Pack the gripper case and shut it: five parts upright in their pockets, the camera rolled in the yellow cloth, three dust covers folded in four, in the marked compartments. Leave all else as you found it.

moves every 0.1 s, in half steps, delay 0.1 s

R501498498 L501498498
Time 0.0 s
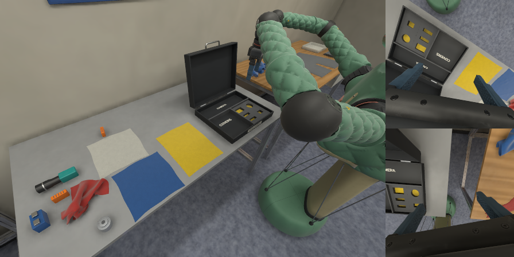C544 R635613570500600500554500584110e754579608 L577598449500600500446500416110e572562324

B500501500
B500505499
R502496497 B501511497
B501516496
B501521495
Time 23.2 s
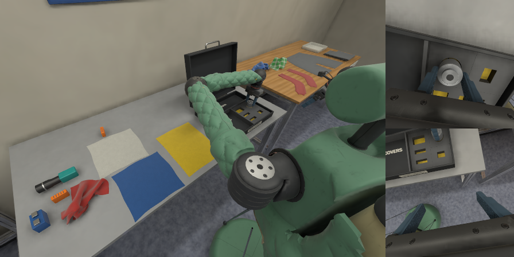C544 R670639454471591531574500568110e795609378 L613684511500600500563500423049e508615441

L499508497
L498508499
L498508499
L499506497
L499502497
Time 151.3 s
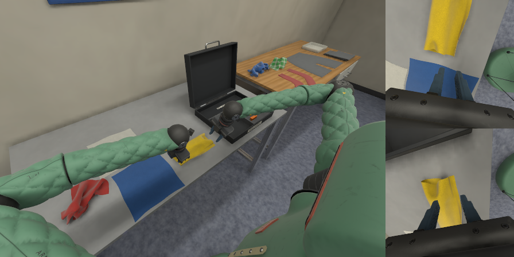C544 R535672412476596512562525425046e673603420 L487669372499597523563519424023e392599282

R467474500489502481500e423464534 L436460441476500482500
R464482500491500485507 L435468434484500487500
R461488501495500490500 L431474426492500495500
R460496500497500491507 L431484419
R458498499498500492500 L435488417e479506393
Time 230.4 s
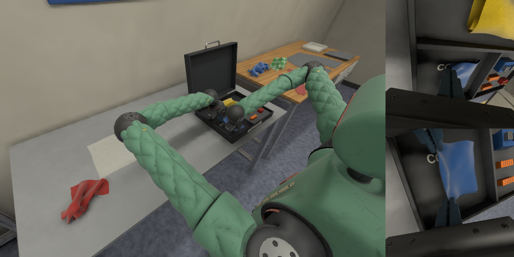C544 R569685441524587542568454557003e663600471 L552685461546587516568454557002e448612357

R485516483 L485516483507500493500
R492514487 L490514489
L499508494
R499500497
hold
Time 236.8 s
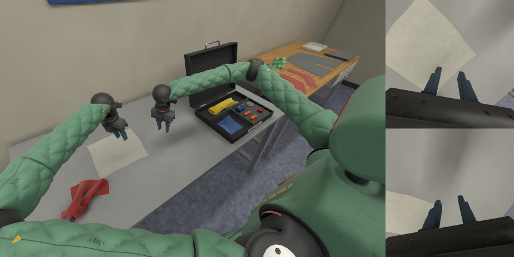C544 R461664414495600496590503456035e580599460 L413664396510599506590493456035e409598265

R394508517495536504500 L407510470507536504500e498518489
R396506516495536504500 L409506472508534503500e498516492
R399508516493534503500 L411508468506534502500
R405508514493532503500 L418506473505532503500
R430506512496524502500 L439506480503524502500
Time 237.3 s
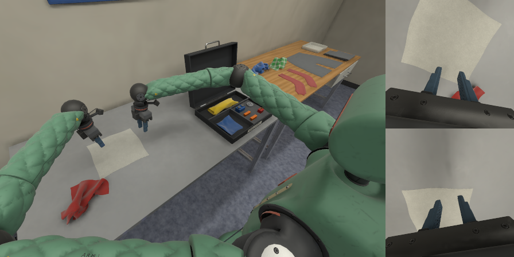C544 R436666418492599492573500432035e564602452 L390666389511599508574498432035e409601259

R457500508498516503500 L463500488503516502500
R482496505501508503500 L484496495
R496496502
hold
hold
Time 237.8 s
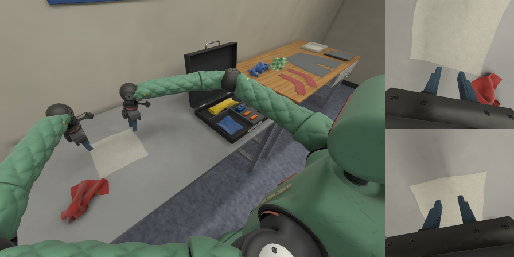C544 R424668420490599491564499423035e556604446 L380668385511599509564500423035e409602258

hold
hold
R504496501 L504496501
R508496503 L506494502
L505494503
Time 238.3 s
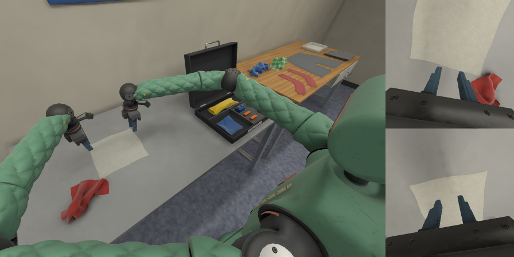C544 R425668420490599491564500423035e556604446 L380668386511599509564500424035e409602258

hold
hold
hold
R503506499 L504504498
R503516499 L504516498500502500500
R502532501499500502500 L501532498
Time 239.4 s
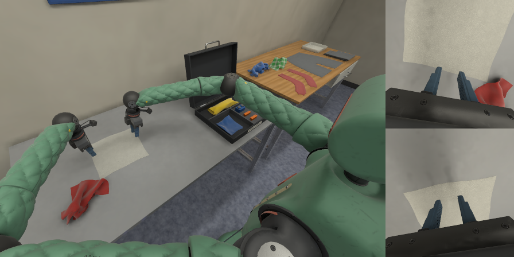C544 R425683420490599491564499423035e555613446 L380682386511599509564500423035e408608259

R503548502 L501550496
R504544501 L501542498
R503528499 L501528498500502500500
R503514499 L502512501
R503504499 L503504499
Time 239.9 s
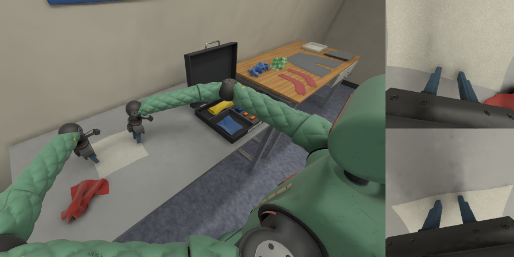C544 R425694421489599491564500423035e555618446 L379694385511599509563500423035e408612260

R503500499
L503498499
hold
hold
R503502499 L503500499
R503504499500500500496 L503500499499500502496
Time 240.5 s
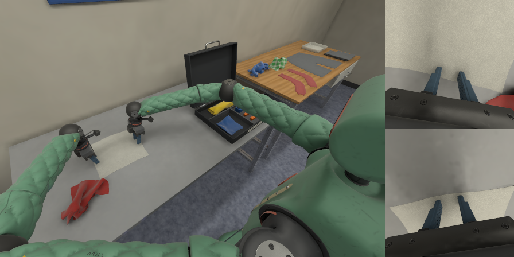C544 R424694421489599491564500423035e555619446 L379695385511599509563500422035e408612261

R502504501 L502500501
R501504503500500500492 L501500503500500500494
R501504503 L499500504
R501504503500500500495 L499500504500500500495
R499504504 L499500504
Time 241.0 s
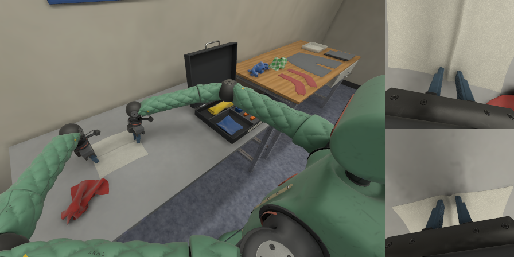C544 R424694421489599491564500423021e554619445 L379695386511599509563500422021e408612261

R499504504500500500495 L499500504500500500494
R498504503
R498504503500500500495 L501500503500500500495
L498500503
R501504503499500502497 L498500503500500500497
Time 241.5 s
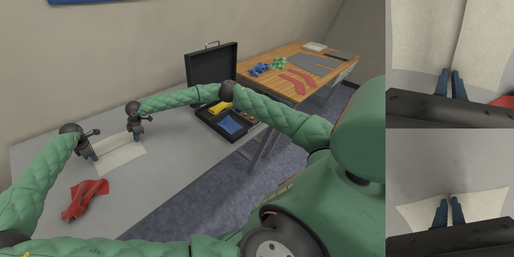C544 R423694422489599491564500423011e554619445 L378695387511599509563500422010e408613263

R499504504 L499500504
R499504504500500500495 L501500503500500500495
R499504502 L498500503
R499504502
hold
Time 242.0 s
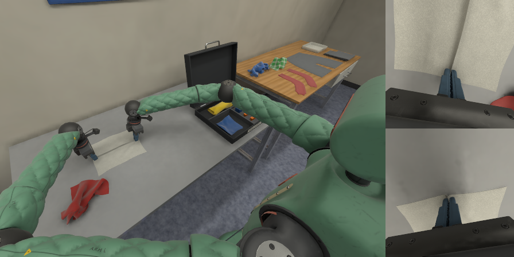C544 R422694423489599491564500423002e553619444 L377695388511599509563499422002e408613264

L502500501
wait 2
R502500501 L501496498
R502494501 L501492498
R503482499 L503480499
R506470499 L503468499
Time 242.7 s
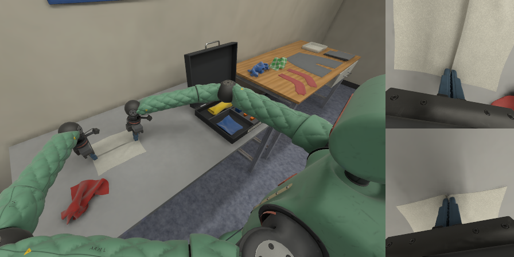C544 R422694424489599491564500423002e553619445 L377694388511599509563499422002e408612264

R506456499 L504454498
R504450498 L505450496
R501446498 L504446498e501484517
R503448499e485484490 L503446499
R503448499 L503446502
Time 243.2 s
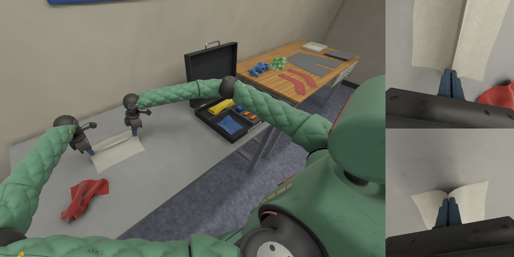C544 R422682423489599491564500423002e554613445 L377682388511599509563500422002e408607262

R502444501 L504444501
R503446499 L504448498
R503446499 L501446498
R503446499 L503446499
R503446499 L504446501
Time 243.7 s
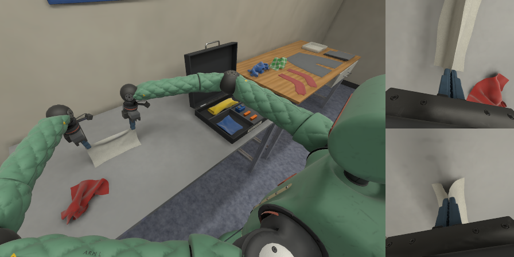C544 R422668423489599491564500423002e555605445 L377668388511599509563500422002e409602261

R506448499 L506446499
R508448498 L508446498
R518448498 L519450496
R530456494 L533456493
R548470488 L548468488
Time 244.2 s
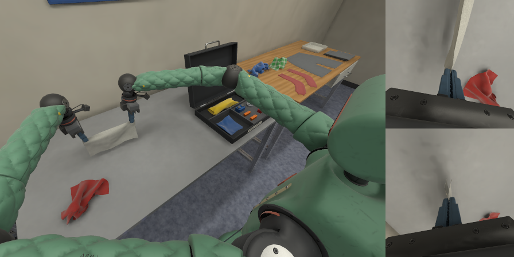C544 R424657423489599491564500423002e556600446 L380657387511599509563500422002e409599260

R560482484 L560480484e501494491
R566492486 L566492483
R568498484 L568496484
R568500484 L568500484
R568500484 L568500484
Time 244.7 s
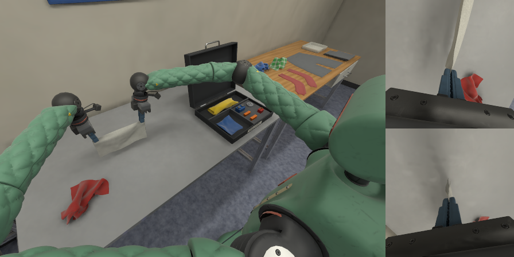C544 R440654419489599491564500423002e568597454 L395654383511599509563500423002e409597253

R568498484e539500521 L569498483
R566498483 L569498483
R568498484 L569498483
R566498486 L566498483
R566498486 L566498486e500498500
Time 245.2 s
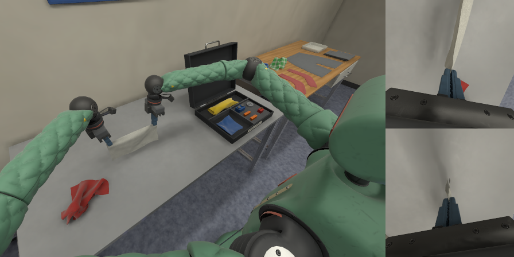C544 R458655415489599491564500423002e584595462 L414655379511599509563500422002e410598247

R569500483 L568498484
R569500483 L568498484
R569500483 L569498483
R568498484 L566498483
R566498486 L566498483
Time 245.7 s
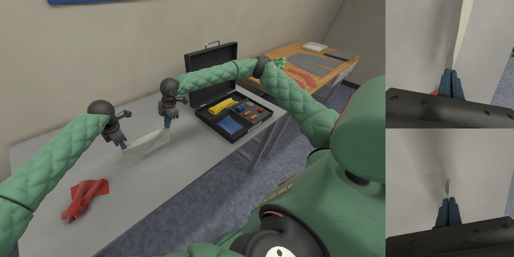C544 R476655410489599491564500423002e598595467 L431655374511599509563500423002e410597244

R566498486 L568498484e499496504
R568498484e538502511 L570498484
R570500484e541500510 L570498484
R569498483 L569500483
R568500484 L569500483
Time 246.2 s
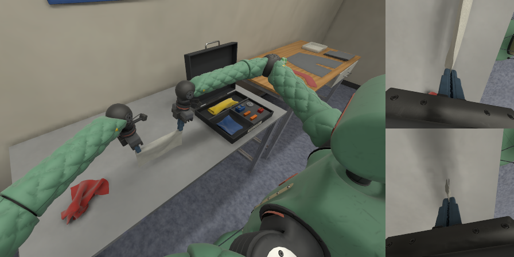C544 R493656406489599491564500423002e611594470 L449656370511599509563500422002e411596243

R565498485 L568498484
R568500484 L568498484
R568498484 L568498484
R568498484 L568498484
R569498483e543502504 L569500483
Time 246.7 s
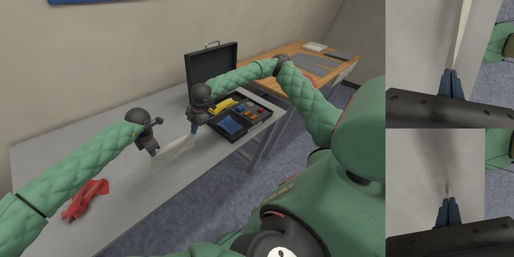C544 R510656402489599491564500423002e624594472 L466656366511599509563500422002e410596245

R568500484e546500503 L566500483
R563500484 L565498485
R554500487 L556498487e500490526
R543498490 L544498491e499492523
R532498492 L532498492
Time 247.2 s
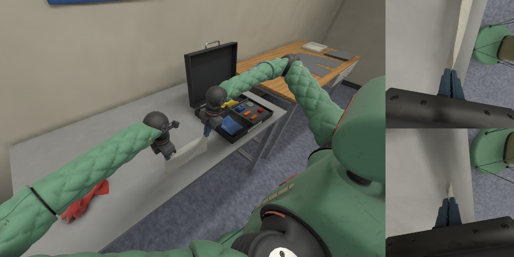C544 R524656399489599491564500423002e635594472 L480656362511599509563500422002e410594250

R519498496 L518498495
R510498499 L509496497
hold
hold
hold
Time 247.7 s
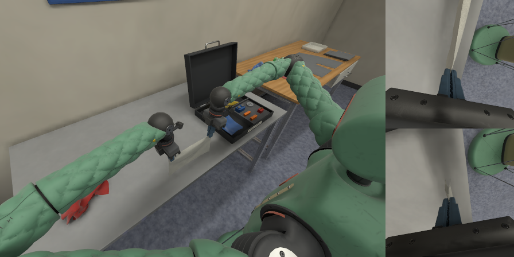C544 R527656398489599491564500423002e637594473 L483656362511599509563499422002e410594250

hold
L503498499
hold
hold
R503502499 L503502499
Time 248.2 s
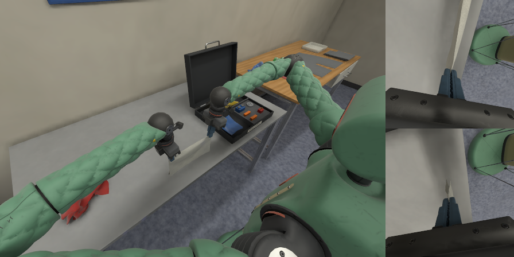C544 R527656398489599491564500423002e637594472 L483656362511599509563500422002e410594250

R503508499 L503508499
R500520500 L502518501
R499530502 L499530504
R495534508495500497500 L495536508495500497500
R491534513489500491500 L491534513490500493500
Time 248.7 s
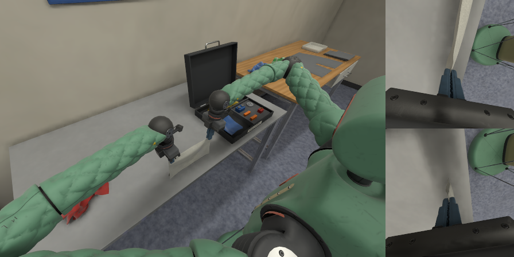C544 R526663399490599489564498423002e636598473 L482663363512599507563498422002e410597252

R488532518486500489500 L488530518486500489500
R487530520486500489500e484524502 L486528522486500489500e498512539
R486528522486500489500 L484528521486500489500
R484526521484500487500 L485526519484500487500
R484526521484500487500 L485526519483500486500
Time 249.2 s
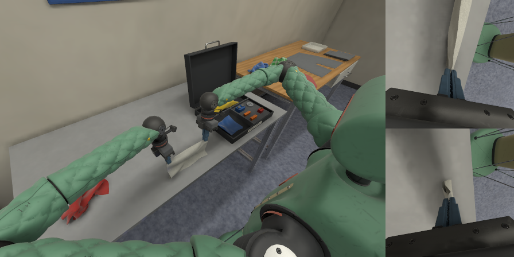C544 R521671405501597476563481424002e633604473 L478671368523597494562481424002e409600259

R484528521483500486500 L483526522483500486500
R486526522483500486500 L485526523483500486500
R486526522483500486500 L486524522484500487500
R484524521484500487500 L484524521484500487500
R485524519484500487500 L484524521484500487500
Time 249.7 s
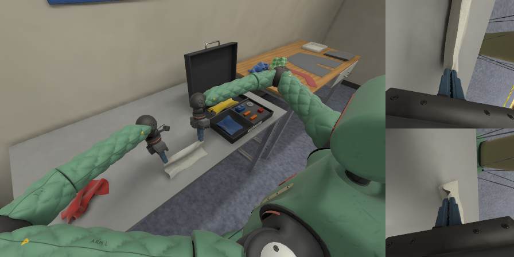C544 R517679411513591462559462429002e628612473 L473679374535591479558462428002e409606269

R484524521483500486500 L483524522483500486500e502520549
R483524522484500485500 L483524522483500486500e504520553
R483522522484500485500 L482520524481500485500
R483522522481500485500 L483522522481500485500
R481516526481500485500 L482518524481500485500
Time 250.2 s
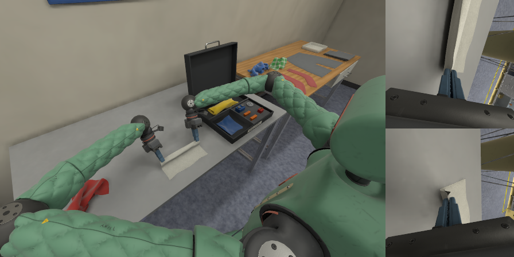C544 R512685416524583449553445436002e621618473 L468685379546582466552445435002e409609278

R482518524482500484500 L483518522481500485500
R482518524484500485500e452526490 L482518524483500486500
R482516524486500489500 L481514526488500490500
R484508521492500495500 L484508521493500493500
R489504514 L490504515
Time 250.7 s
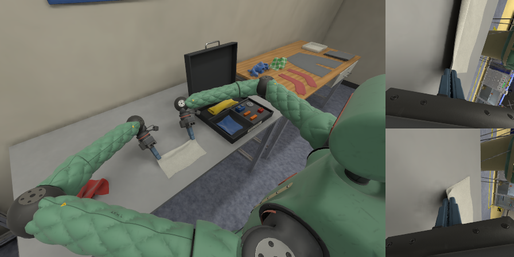C544 R506690423533570437545430445002e612625471 L462690387555570455544430445002e411616290

R496500507 L496498507
hold
hold
hold
R501498498500500500516 L502498501498500499516
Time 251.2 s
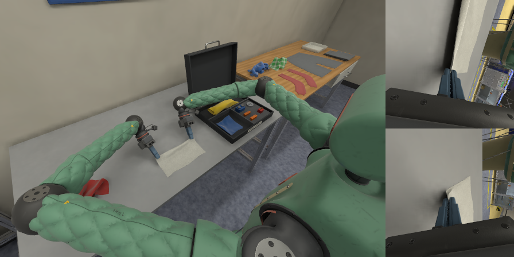C544 R505690424533570437545430445002e611625471 L461690387555570455544430445002e412616291

hold
R503496499
hold
hold
hold
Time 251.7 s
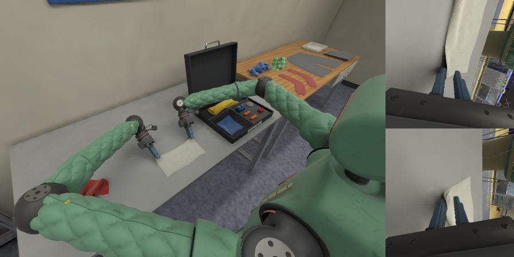C544 R505690424533570437545430445018e611625471 L461690388556570455544429445018e412617292

R498498503 L498498503
R495496508 L495496508
R487496516 L489494517
R483494522 L483494522501500503500e509500534
R483490522502498504500 L482490524501496506500e508492529
R490484515508494510505 L484484521503492509505
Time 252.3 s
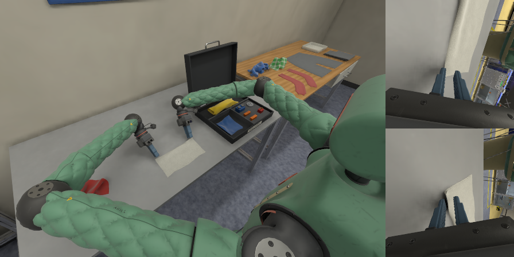C544 R502690428533570437545430445018e608625470 L458690392555570455545429445018e412615295

R501480503511488519500 L490478515506488513500
R509474494517482525503 L496474509509484520508
R512472489518480528500 L498470506509482523500
R512472489518480528503 L497470505509482523504
R511474490516480530500 L496472507507480522500
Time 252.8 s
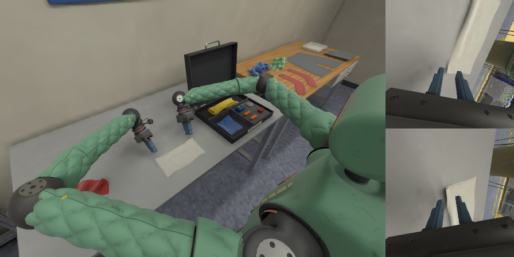C544 R502685428526583451565447445029e614619472 L455684395549580466562441448030e411608290

R511472490519480529504e521480504 L497474508507480522503
R510474488518480528500e521480504 L500474507509482523500
R510476485518480528503 L502474508509482523503e501476496
R511478483518482528500 L505476508507482522500e502476501
R509476482516480527500 L505474510507480522500e504468505
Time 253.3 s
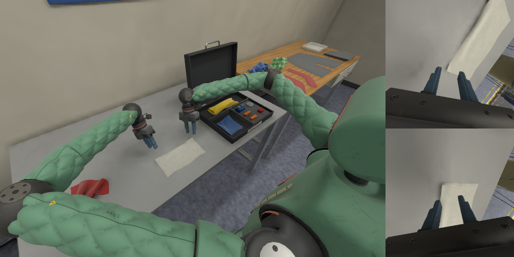C544 R505679425510594469584475452036e622612473 L455678397536591480580459457036e411600286

R514482478513474520500 L507484507502476518500
R515478474513468513500 L507482507497470512500
R515480469513464506500 L507484507493466510500
R515486467511464505500 L508488505493466510500
R516488465513464506500 L510486507492466512500
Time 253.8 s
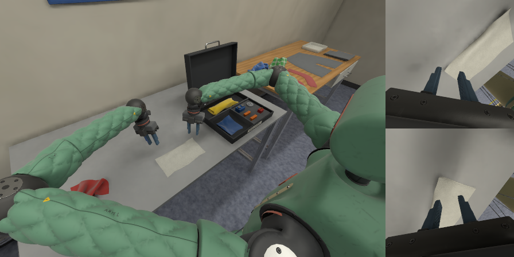C544 R508674418503598482597492475036e623609473 L456674399528595487593470479036e412594286

R517488466513464506500 L512486508492466512500
R517488466513464506500 L512486508493466510500
R516488465511464505500 L513488506493468510500
R517490463513464506500 L513488506493466510500e509480527
R514490464513464506500 L513488509494466513500
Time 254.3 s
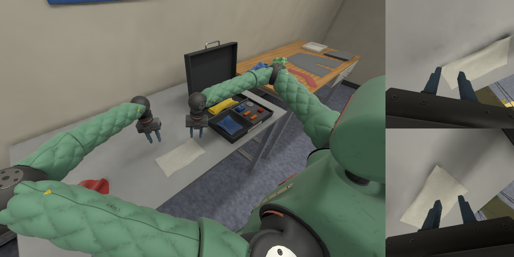C544 R511672410502600493600498504036e621607473 L458672401523597488597478507036e413590288

R514490464513464506500 L515488510494466513500
R514490464511464505500 L516490508493468510500
R514488464511464505500e485484497 L514490507493466510500
R513488465513464506500e483486496 L516492505493466510500
R507490467513464506500e481492497 L516492505493466510500
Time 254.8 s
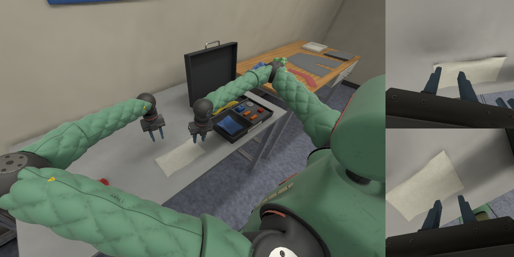C544 R515670400496600505592501540036e616602472 L462670404516598489591490541036e416583293

R502490468511466505500e478496497 L516492505493468510500
R495494468508470505500e473496494 L523492505493472510500
R487496468508474505500 L532492506495478508500
R473498468 L548494507497486505500
R460502469502496501500 L561500506
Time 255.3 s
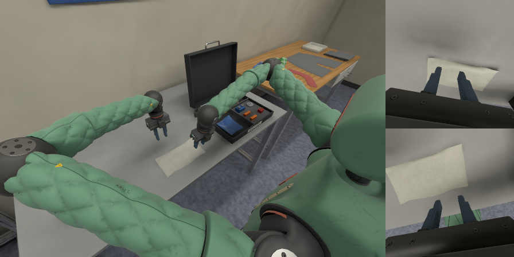C544 R513668392489599513577500563036e608599470 L468669405511598487578500563036e419578300

R451504473 L566504505
R449504476 L563504503e513502539
R459502483 L549502501e511500534
R474500488 L531500501
R490500493 L517500499
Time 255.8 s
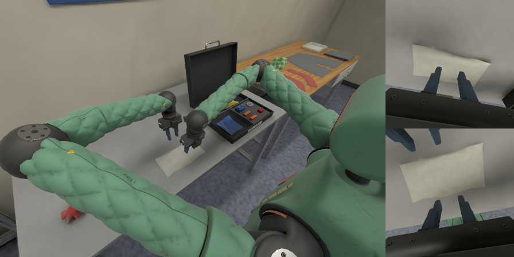C544 R501670386489599513577500563036e595600466 L482670406511598487577500564036e421576307

hold
hold
hold
R503506499 L503506499
R501518498 L503518499
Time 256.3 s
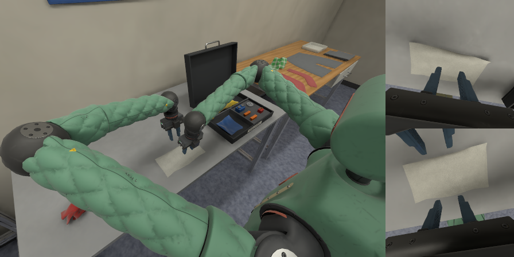C544 R500671386489599513577500563036e594601466 L483671406511598487577500563036e421577307

R501536498 L503536499
R502552497 L503552499
R502562497 L502562497
R501562496 L502564497
R502560497502498501500 L504560498e500536522
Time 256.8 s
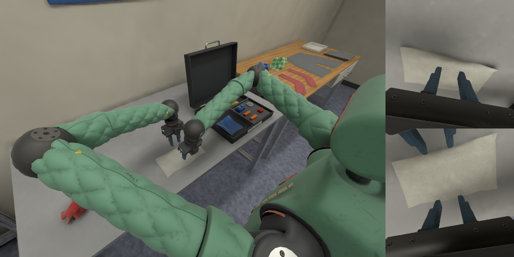C544 R500685385489599513577500563036e592609466 L483685406511598486577500563036e421584310

R502554497 L504556498
R502538497e491522499 L504536498
R501520498e494512501 L503518499
R501506498 L501506498
R503502499 L503502499
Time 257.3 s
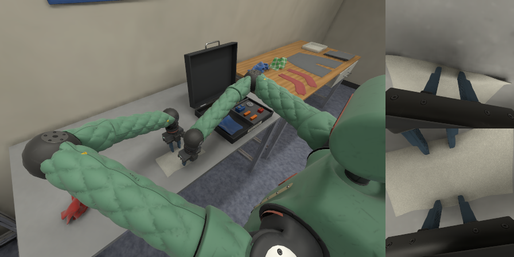C544 R499694385489598513577500564036e591614466 L483694406511598486577500563036e421588312

L503500499
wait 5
R501498498
hold
hold
hold
L503498499
R503500499500500500495 L503500499500500500495
L504500501
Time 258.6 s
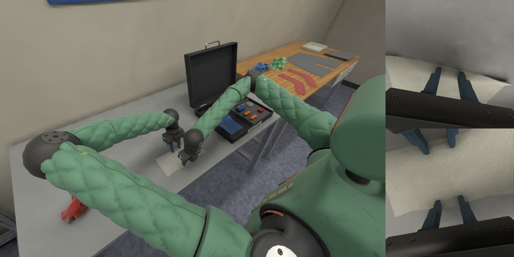C544 R499694385489598513577500564036e591614466 L483695406511598487577500563036e421589312

R504500501500500500490 L503498502500500500490
R506500502 L505500503
R508500503500500500495 L506500502500500500495
R508500503 L508498503
R506500502500500500495 L508498503500500500495
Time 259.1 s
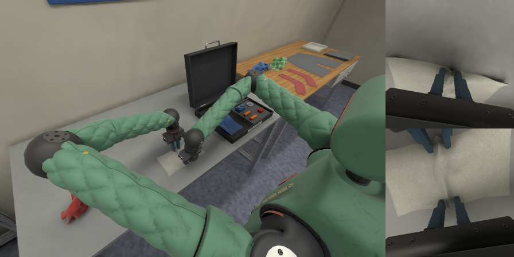C544 R500694385489598513577500564021e591614466 L484695406511598486577500563021e421589313

R505500503
R507500504500500500494 L505500503500500500494
L505500503
R505500503500502500497 L508498503500500500497
R507500504 L506498502
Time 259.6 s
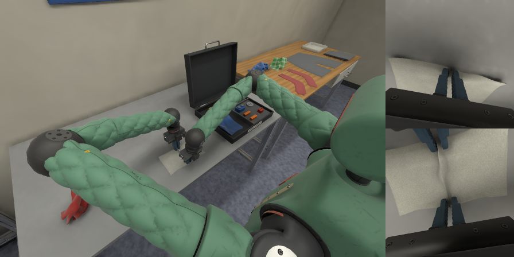C544 R501694386489598513577500564005e593614466 L485695407511598486577500563004e422589314

L506500502502500501495
R508500503 L505500503
L506498502
R505500503
hold
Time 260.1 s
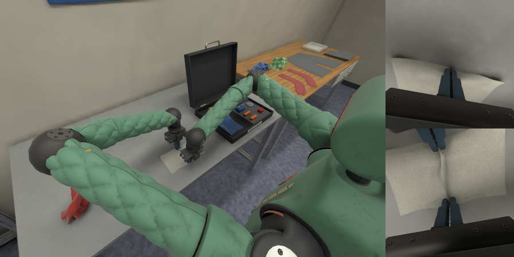C544 R502694387489598513577500563005e594614467 L486695408511599487577500563002e422589315

hold
hold
R503494499 L502492501
R503484499 L502484501
R503470499500500500495 L503468499
R503458499 L504456498
